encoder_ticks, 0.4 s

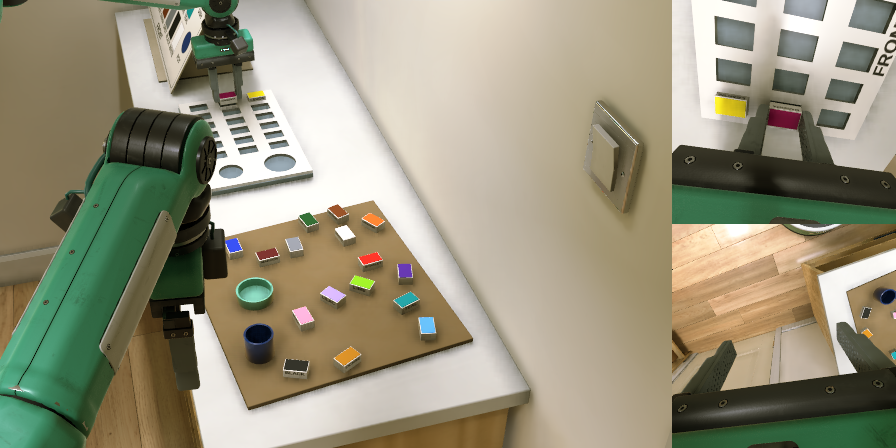R joints 116 56 -86 121 -64 104 -112, 438 -244 328, 0 0 -100, 0 100 0, 110. L joints 106 84 -120 79 95 -75 94, 487 706 40, 1 -1 -100, -98 -17 -1, 33. Torso joints 534. Camera 505 -909 974, 9 78 -62, 99 -13 -1
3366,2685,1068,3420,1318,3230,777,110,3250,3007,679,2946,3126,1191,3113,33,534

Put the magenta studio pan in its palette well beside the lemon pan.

3366,2684,1068,3419,1318,3230,777,110,3238,3004,675,2941,3131,1207,3111,25,534
